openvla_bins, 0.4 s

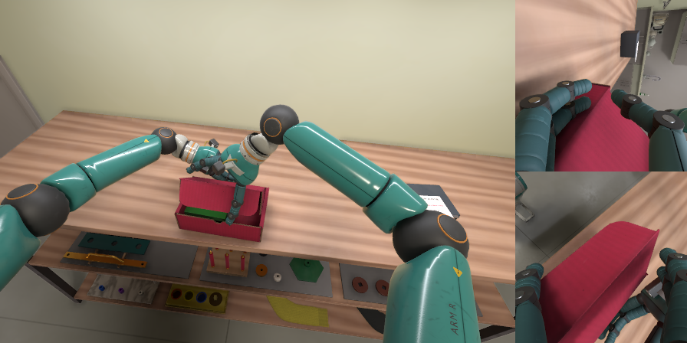R -106 49 576, -62 58 53, -59 -79 17, 126, tips 0 -77 145, 12 74 147, -12 74 146. L -36 14 695, 90 40 19, 41 -57 -72, 22, tips 0 20 146, 12 -19 146, -12 -19 147. Base. Camera 578, 6 -71 -70

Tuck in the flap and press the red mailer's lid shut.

128 128 138 156 132 126 255 128 129 128 128 128 128 128 128 128 128 128 128 128 128 128 45 128 128 128 128 128 128 128 128 128 128 128 128
